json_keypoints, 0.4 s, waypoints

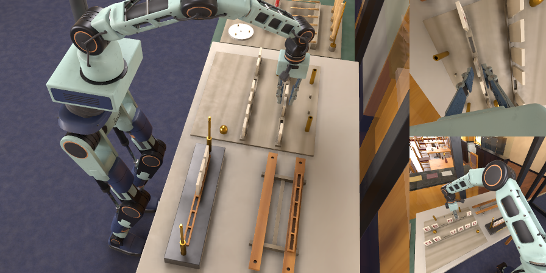R 613 134 87, 0 0 -100, -100 0 0, 26. Base. Camera 565 -934 1145, -14 62 -77, 98 22 0
{"arm": {"points": [612.8, 134.0, 207.1, 635.5, 134.1, 87.1, 589.5, 134.2, 87.2]}, "base": [0.0, 0.0, 0.000]}

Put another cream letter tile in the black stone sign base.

{"arm": {"points": [612.7, 133.8, 188.3, 635.9, 134.0, 68.3, 589.8, 134.1, 68.3]}}
